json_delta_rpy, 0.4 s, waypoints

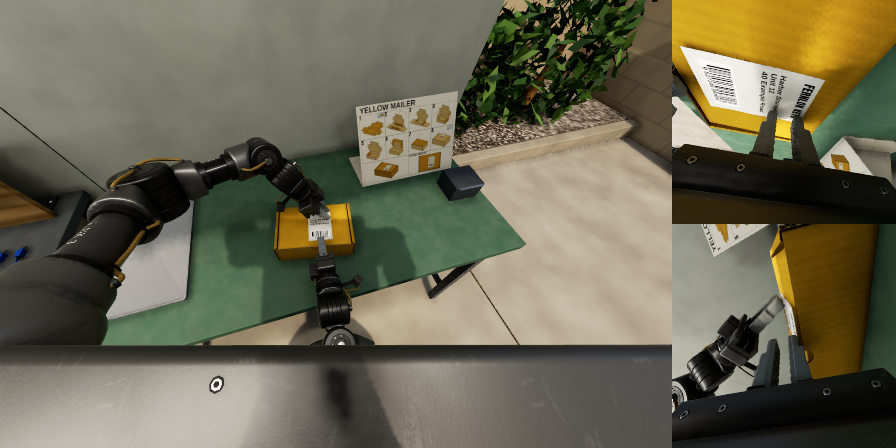R 454 44 101, 98 18 -12, -12 -1 -99, 13. L 571 33 95, 4 -50 -86, 100 8 0, 19. Base. Head 0 56. Camera 121 0 699, 56 0 -83, 0 -100 0

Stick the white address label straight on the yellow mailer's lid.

{"right": {"position": {"x": -40.8, "y": -51.3, "z": 37.5}, "rotation": {"roll": 0.0, "pitch": -0.1, "yaw": -0.1}}, "left": {"position": {"x": -10.6, "y": 34.7, "z": 7.5}, "rotation": {"roll": 0.1, "pitch": 0.1, "yaw": 0.0}}}
